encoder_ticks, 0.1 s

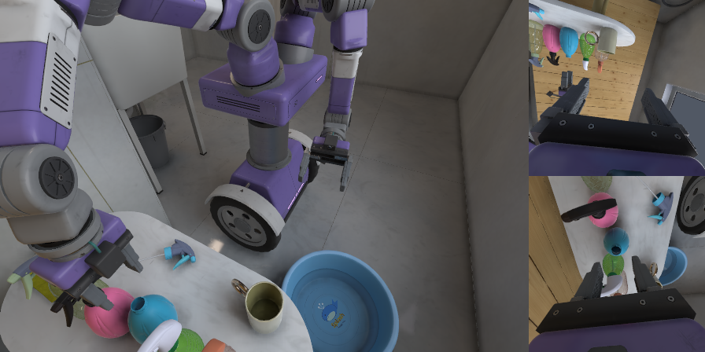R joints 110 48 50 74 -48 57 -61, 101 -705 644, 0 0 -100, -11 99 0, 52. L joints -52 91 -18 107 -33 -80 3, 302 -285 598, 14 -96 -26, 99 15 0, 94. Torso joints 28. Camera 393 -740 1025, -36 64 -68, 88 47 -2
3297,2593,2619,2893,1499,2698,1358,52,1459,3084,1849,3268,1669,1140,2077,94,28

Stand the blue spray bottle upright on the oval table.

done
